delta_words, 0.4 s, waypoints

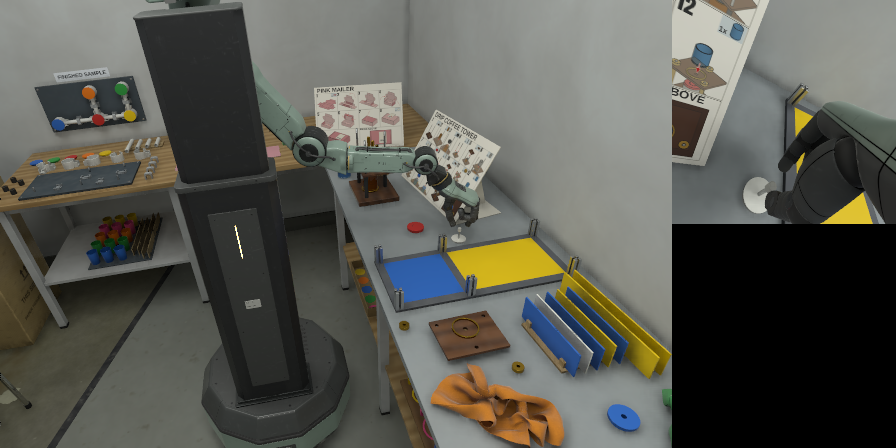R 349 814 1227, 0 100 0, 99 0 -13, 15, tips 19 32 148, 20 79 150, 8 53 90, -13 48 80. Base. Camera 885, -4 54 84, 100 7 0

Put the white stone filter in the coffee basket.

R left 1 down 6 tipaway 0 open 1t500500500i500501500m500500500r500500500 B500500500
